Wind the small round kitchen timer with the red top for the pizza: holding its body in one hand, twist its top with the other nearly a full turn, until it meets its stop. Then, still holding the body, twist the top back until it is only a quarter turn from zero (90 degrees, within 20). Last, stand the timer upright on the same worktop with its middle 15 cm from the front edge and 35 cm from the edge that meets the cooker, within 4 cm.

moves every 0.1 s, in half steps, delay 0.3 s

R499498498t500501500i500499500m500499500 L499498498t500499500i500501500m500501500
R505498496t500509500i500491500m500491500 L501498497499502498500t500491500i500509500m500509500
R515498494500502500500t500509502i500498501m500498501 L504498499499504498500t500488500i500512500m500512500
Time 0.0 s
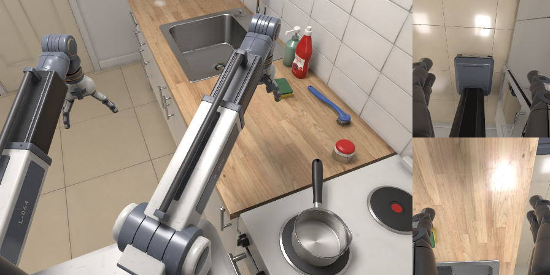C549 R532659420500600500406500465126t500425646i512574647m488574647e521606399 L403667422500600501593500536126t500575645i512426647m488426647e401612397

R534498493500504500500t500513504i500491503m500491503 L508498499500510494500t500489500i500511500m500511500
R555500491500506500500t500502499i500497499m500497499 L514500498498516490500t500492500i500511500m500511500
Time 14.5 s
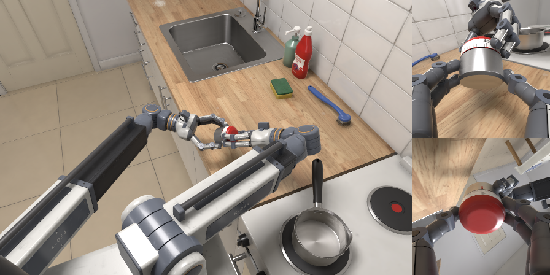C549 R514683409422542546438456435054t500464645i512534646m488535646e542653366 L505686414594507468467523408054t500537645i512465646m488465647e439676410

R497496497426548536500
R497494497418554542500
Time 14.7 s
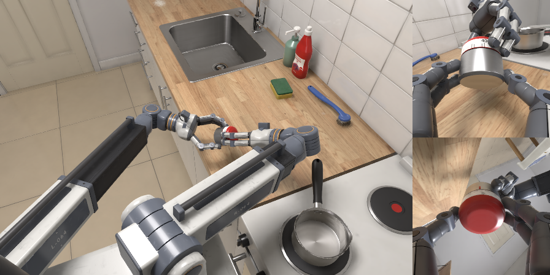C549 R514683409423543547437449442054t500464645i512534646m488535646e542653365 L505686414594507468467523408054t500537645i512465646m488465647e439676410

R497494497412556544500
R497494499412556544500
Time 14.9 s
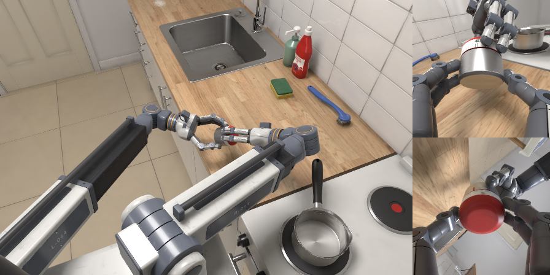C549 R514683409424545548438428469054t500464645i512534646m488535646e541652364 L505686414594507468467523408054t500537645i512465646m488465647e439676411

R497494499412558544500
R497494499412558544500
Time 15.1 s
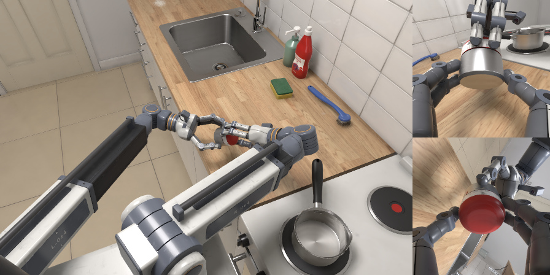C549 R514683408427548549447415504054t500464645i512534646m488535646e539651363 L505686414594507468467523408054t500537645i512465646m488465647e439676410

R497494499410556545500
R498494501410556545500
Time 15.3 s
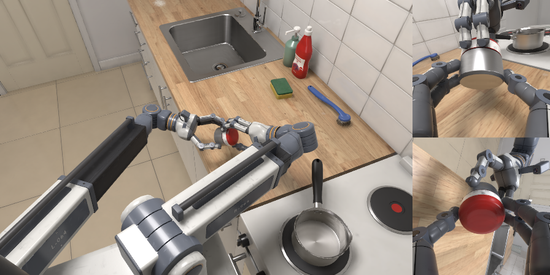C549 R514682408428551548465415539054t500464645i512534646m488535646e538649363 L505686414594507468467523408054t500537645i512465646m488465646e439676410

R498496501412558544500
R498496501412558544500
